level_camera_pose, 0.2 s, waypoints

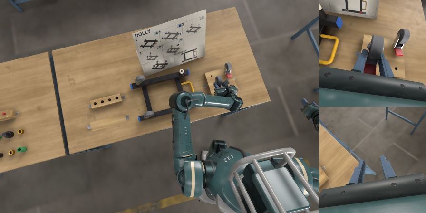R 768 930 184, 26 73 64, 93 0 -38, 38. L 341 1026 315, -13 70 70, 98 -1 19, 30. Base. Camera 1990, 0 98 17, 100 0 0
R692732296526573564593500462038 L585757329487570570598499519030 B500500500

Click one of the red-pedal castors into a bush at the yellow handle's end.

R692733296525573564593500464038 L577744339509570571599499488000
